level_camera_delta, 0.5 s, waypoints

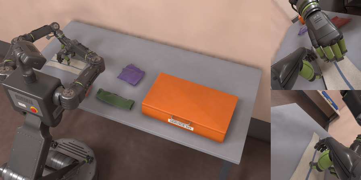R -545 1515 1653, 1 100 5, -91 -1 40, 50, tips 15 14 124, 21 79 125, 4 80 125, -12 79 121, -28 82 109. L -530 1517 1743, -4 99 -14, -91 2 41, 50, tips 15 -15 124, 21 -79 125, 4 -80 125, -12 -80 122, -28 -82 109. Base. Camera 1562, -2 74 67, 100 2 0

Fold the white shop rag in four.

R489529508500500500499t500500500i500500500m500500500r500500500l500500500 L513528495500500500499t500500500i500500500r500500500l500500500 B500500500
